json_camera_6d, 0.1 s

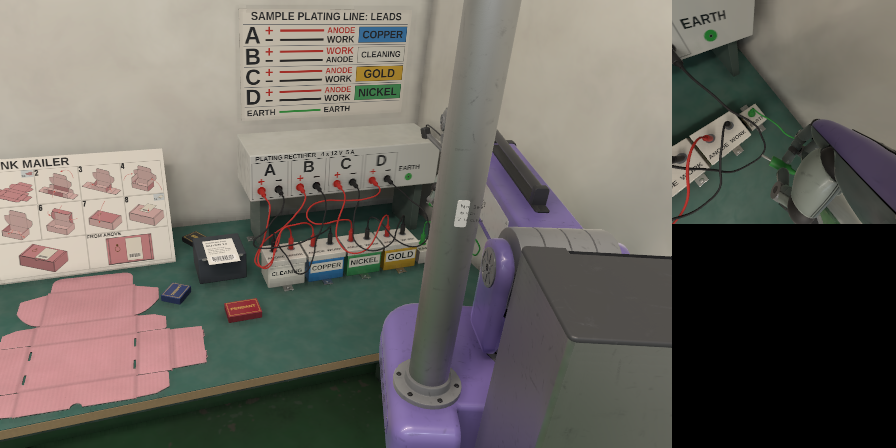R 245 -35 1402, -50 85 16, 69 27 67, 0, tips 17 37 105, 20 57 103, 7 32 70, -8 29 65, -17 31 57. Base. Camera 819, 5 -88 -47
{"arm": {"position": [0.245, -0.035, 1.402], "rotation": [-0.531, -0.446, 0.720, 0.686, 0.273, 0.675], "gripper": 0.000, "thumb": [0.017, 0.037, 0.105], "index": [0.020, 0.057, 0.103], "middle": [0.007, 0.032, 0.070], "ring": [-0.008, 0.029, 0.065], "little": [-0.017, 0.031, 0.057]}, "base": [0.000, 0.000, 0.000]}

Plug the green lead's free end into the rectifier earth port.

{"arm": {"position": [0.253, -0.068, 1.450], "rotation": [-0.372, -0.519, 0.769, 0.827, 0.191, 0.529], "gripper": 0.000, "thumb": [0.020, 0.056, 0.090], "index": [0.023, 0.040, 0.091], "middle": [0.007, 0.033, 0.070], "ring": [-0.009, 0.029, 0.063], "little": [-0.016, 0.031, 0.058]}, "base": [0.000, 0.000, 0.000]}
